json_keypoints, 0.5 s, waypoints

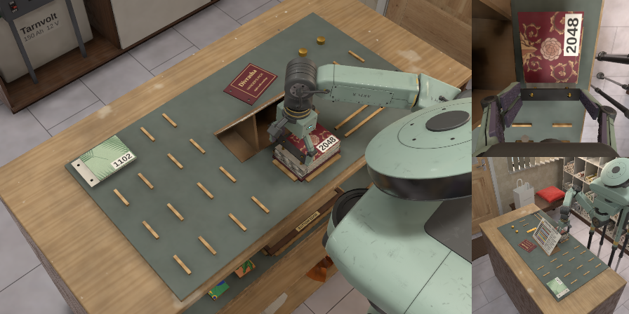R 516 -154 89, 0 -1 -100, -99 11 0, 99. Base. Camera 31 569 1198, 41 -44 -80, -74 -68 -1
{"arm": {"points": [516.2, -153.8, 209.0, 575.8, -160.9, 89.1, 457.1, -148.1, 88.8]}, "base": [0.0, 0.0, 0.000]}

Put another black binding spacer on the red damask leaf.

{"arm": {"points": [516.0, -153.4, 186.6, 583.1, -161.3, 66.8, 449.5, -147.0, 66.3]}, "base": [0.1, 0.0, 0.000]}
